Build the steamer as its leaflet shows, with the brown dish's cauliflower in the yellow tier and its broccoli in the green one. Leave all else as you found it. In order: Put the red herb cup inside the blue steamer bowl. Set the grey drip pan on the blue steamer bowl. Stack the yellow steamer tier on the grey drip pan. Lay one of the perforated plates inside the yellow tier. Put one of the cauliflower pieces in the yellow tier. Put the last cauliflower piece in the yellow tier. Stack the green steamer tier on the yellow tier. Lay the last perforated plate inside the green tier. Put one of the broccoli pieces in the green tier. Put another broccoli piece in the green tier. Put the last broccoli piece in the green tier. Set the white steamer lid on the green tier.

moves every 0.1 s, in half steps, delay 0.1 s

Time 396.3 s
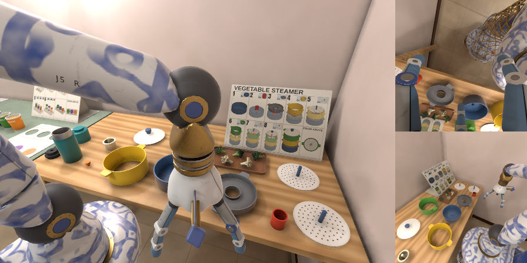C531 R504582304501600500411501545142t500418647i571541647m429541647e426497293

hold
R501502502500502500500t500506500i495497500m505497500
R505506503500506500500t500512500i490494500m510494500
R515512509500514500500t500511500i490494500m510494500
R522518516500522500500t500509499i491495499m509495499
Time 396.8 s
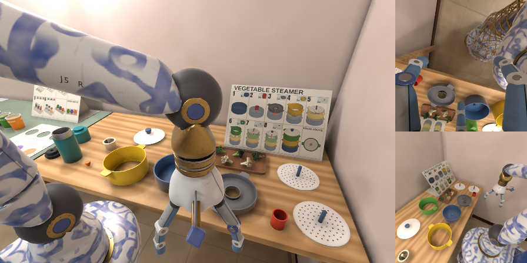C531 R505583305501600500413501550126t500429647i562536647m438536647e428496296

R526524520500530500500t500506500i491495500m509495500
R531528524500534500500t500505500i490495500m510495500
R533530525500536500500t500506500i490494500m510494500
R533530525500536500500t500507500i490494500m510494500
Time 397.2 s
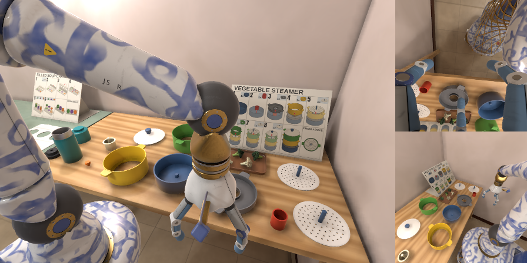C531 R512589310500600500428500570105t500436647i551529647m449529647e437495308

R534530524502536499500t500508500i490494500m510494500
R534530524502536499500t500508500i490494500m510494500
R533530525500536500500t500508500i490494500m510494500
R534530524499536498500t500508500i496498500m504498500
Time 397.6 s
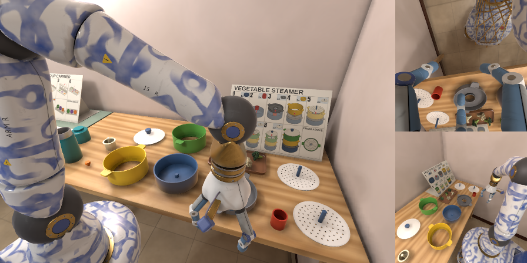C531 R519596316500600500450500587080t500446647i539523647m461523647e447497321

R534530524499536498500t500509500i496497500m504497500
R531530524500536500500t500510500i497498500m503498500
R533530525502536499500t500501500
R534530524502536499500t500509498i485492496m515492496
